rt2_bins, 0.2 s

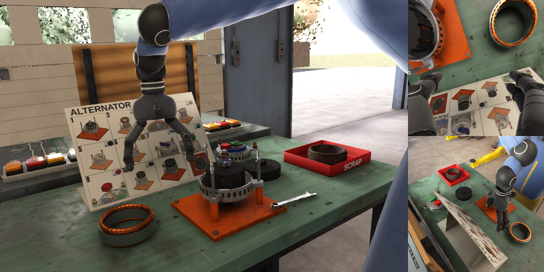R 673 231 947, 0 0 -100, 27 96 0, 139, tips 0 -82 176, 15 80 178, -15 79 178. Base. Camera -76 459 1207, 87 -42 -26, -45 -89 -6

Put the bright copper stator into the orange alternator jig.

0 103 162 119 128 128 129 22 128 128 128 128 128 128 128 128 128 128 128 128
